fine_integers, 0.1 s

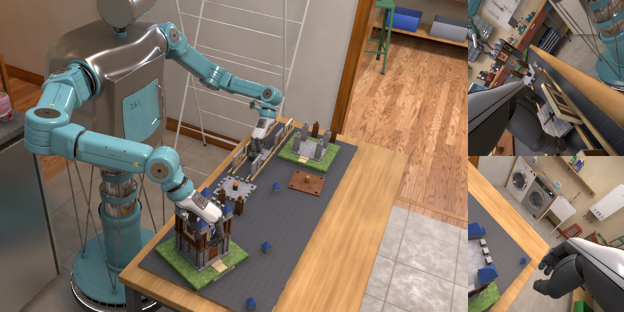R 598 -398 235, 0 0 -100, 100 10 0, 20, tips 15 30 125, 24 65 126, 6 64 125. L 462 292 33, 17 1 -99, -1 100 0, 47, tips 15 -5 124, 15 -90 125, 6 -44 66. Base. Camera 978 -1135 1059, -33 75 -57, 89 45 7
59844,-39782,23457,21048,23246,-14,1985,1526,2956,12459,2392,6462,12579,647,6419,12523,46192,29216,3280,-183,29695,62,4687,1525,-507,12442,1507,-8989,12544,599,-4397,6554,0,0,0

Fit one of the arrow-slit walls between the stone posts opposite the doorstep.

59844,-39787,23461,21049,23245,-11,1971,1492,2921,12461,2390,6485,12576,645,6425,12520,46201,29218,4919,-181,29688,64,3179,1549,-1411,12524,1580,-8052,12563,599,-4396,6388,12,28,1
